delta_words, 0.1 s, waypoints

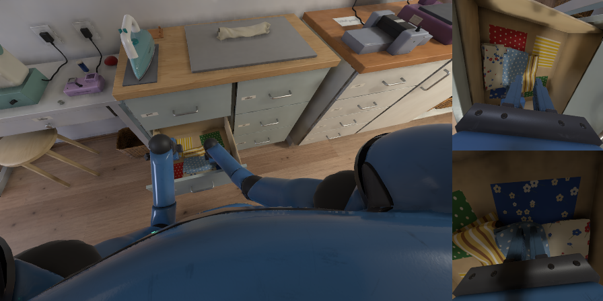R -81 889 401, -1 100 3, 23 3 -97, 14. L -244 664 346, -7 94 34, -21 -34 91, 26. Base. Camera 1274, 0 88 48, 100 0 0

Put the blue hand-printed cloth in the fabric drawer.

R up 13 open 1 L right 0 tipnear 1 B500500500
